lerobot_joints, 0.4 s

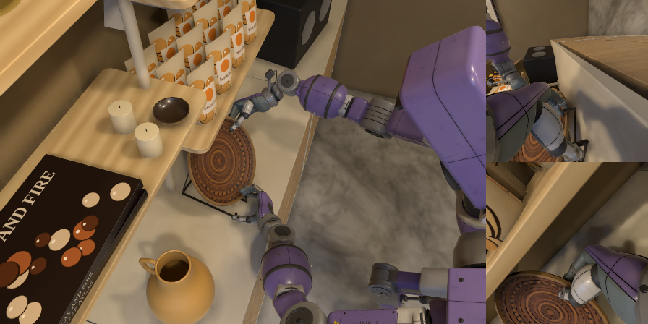R joints 80 37 -17 49 -90 57 -143, 711 -307 157, 24 93 -28, 81 -35 -46, 0, tips 15 35 124, 20 50 125, 5 51 123, -13 48 121. L joints 93 13 -99 74 -34 -20 34, 614 -129 28, 86 -13 -49, 11 99 -7, 67, tips 15 -3 124, 21 -87 125, 4 -84 125, -12 -80 122. Torso joints 237. Camera 405 479 1074, 20 -58 -79, -95 -32 0
{"right_j1.pos": 80.5, "right_j2.pos": 36.8, "right_j3.pos": -16.7, "right_j4.pos": 49.2, "right_j5.pos": -89.5, "right_j6.pos": 57.0, "right_j7.pos": -143.4, "right_grip.pos": 0, "right_thumb_x.pos": 14.9, "right_thumb_y.pos": 35.1, "right_thumb_z.pos": 124.1, "right_index_x.pos": 20.3, "right_index_y.pos": 50.0, "right_index_z.pos": 125.3, "right_middle_x.pos": 4.8, "right_middle_y.pos": 50.9, "right_middle_z.pos": 123.3, "right_ring_x.pos": -13.4, "right_ring_y.pos": 48.2, "right_ring_z.pos": 121.4, "left_j1.pos": 93.0, "left_j2.pos": 13.2, "left_j3.pos": -98.6, "left_j4.pos": 74.3, "left_j5.pos": -34.3, "left_j6.pos": -20.5, "left_j7.pos": 34.0, "left_grip.pos": 70, "left_thumb_x.pos": 15.1, "left_thumb_y.pos": -3.4, "left_thumb_z.pos": 124.3, "left_index_x.pos": 21.2, "left_index_y.pos": -87.3, "left_index_z.pos": 125.1, "left_middle_x.pos": 4.1, "left_middle_y.pos": -84.2, "left_middle_z.pos": 125.3, "left_ring_x.pos": -12.3, "left_ring_y.pos": -80.3, "left_ring_z.pos": 121.5, "t1.pos": 237.2}

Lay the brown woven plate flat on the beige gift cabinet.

{"right_j1.pos": 79.4, "right_j2.pos": 41.6, "right_j3.pos": -14.0, "right_j4.pos": 46.1, "right_j5.pos": -86.2, "right_j6.pos": 59.2, "right_j7.pos": -145.1, "right_grip.pos": 0, "right_thumb_x.pos": 19.0, "right_thumb_y.pos": 67.1, "right_thumb_z.pos": 109.1, "right_index_x.pos": 19.2, "right_index_y.pos": 30.0, "right_index_z.pos": 115.4, "right_middle_x.pos": 4.7, "right_middle_y.pos": 46.9, "right_middle_z.pos": 122.3, "right_ring_x.pos": -11.8, "right_ring_y.pos": 42.6, "right_ring_z.pos": 118.8, "left_j1.pos": 93.1, "left_j2.pos": 13.1, "left_j3.pos": -98.7, "left_j4.pos": 74.3, "left_j5.pos": -34.2, "left_j6.pos": -20.5, "left_j7.pos": 33.9, "left_grip.pos": 55, "left_thumb_x.pos": 15.4, "left_thumb_y.pos": -7.7, "left_thumb_z.pos": 124.1, "left_index_x.pos": 21.1, "left_index_y.pos": -82.8, "left_index_z.pos": 125.2, "left_middle_x.pos": 4.1, "left_middle_y.pos": -84.0, "left_middle_z.pos": 125.3, "left_ring_x.pos": -12.4, "left_ring_y.pos": -80.1, "left_ring_z.pos": 121.5, "t1.pos": 237.3}
